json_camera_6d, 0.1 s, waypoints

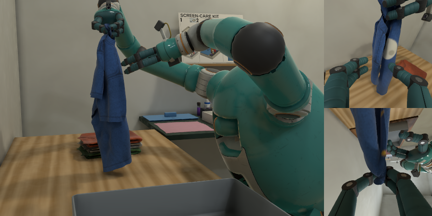R -152 -222 1027, 13 55 -83, 99 -2 14, 0, tips 0 -9 145, 12 6 147, -12 6 147. L -83 -117 1002, -89 33 31, 27 -14 95, 45, tips 0 32 146, 12 -30 147, -12 -30 147. Base. Camera 357, 0 -99 -14
{"right": {"position": [-0.152, -0.222, 1.027], "rotation": [-0.059, 0.837, 0.545, 0.990, -0.020, 0.138], "gripper": 0.000, "thumb": [0.000, -0.009, 0.145], "index": [0.012, 0.006, 0.147], "middle": [-0.012, 0.006, 0.147]}, "left": {"position": [-0.083, -0.117, 1.002], "rotation": [-0.359, -0.932, -0.038, 0.275, -0.144, 0.951], "gripper": 0.045, "thumb": [0.000, 0.032, 0.146], "index": [0.012, -0.030, 0.147], "middle": [-0.012, -0.030, 0.147]}, "base": [0.000, 0.000, 0.000]}

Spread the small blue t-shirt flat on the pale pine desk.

{"right": {"position": [-0.152, -0.222, 1.027], "rotation": [-0.058, 0.835, 0.547, 0.991, -0.018, 0.133], "gripper": 0.001, "thumb": [0.000, 0.025, 0.123], "index": [0.012, -0.022, 0.131], "middle": [-0.012, -0.020, 0.132]}, "left": {"position": [-0.084, -0.119, 1.008], "rotation": [-0.361, -0.931, -0.047, 0.249, -0.145, 0.958], "gripper": 0.045, "thumb": [0.000, 0.032, 0.146], "index": [0.012, -0.031, 0.147], "middle": [-0.012, -0.031, 0.147]}, "base": [0.000, 0.000, 0.000]}
